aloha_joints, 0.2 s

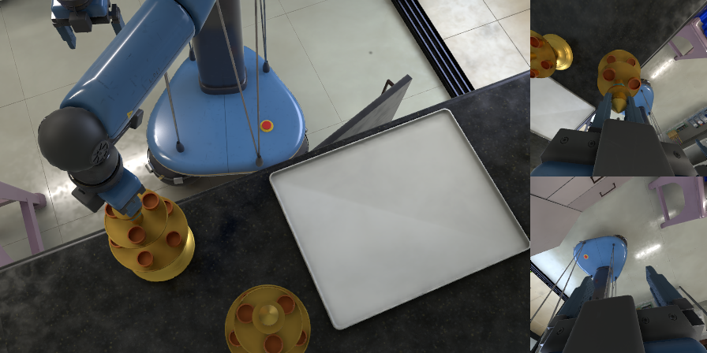R joints 2 -30 140 0 -109 -2, 239 -219 196, 0 0 -100, 0 -100 0, 94. L joints -32 62 33 0 -95 -9, 636 -126 307, -1 0 -100, -65 -76 0, 26. Torso joints 835. Base. Camera 910 74 1062, -37 3 -93, 8 100 0
[-0.551, 1.078, 0.578, 0.000, -1.665, -0.162, 0.28, 0.027, -0.532, 2.442, 0.000, -1.910, -0.027, 1.00, 0.835, 0.000, 0.000, 0.000]

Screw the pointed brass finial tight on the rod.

[-0.550, 1.078, 0.576, 0.002, -1.652, -0.643, 0.21, 0.031, -0.529, 2.439, 0.000, -1.911, -0.031, 1.00, 0.835, 0.000, 0.000, 0.000]
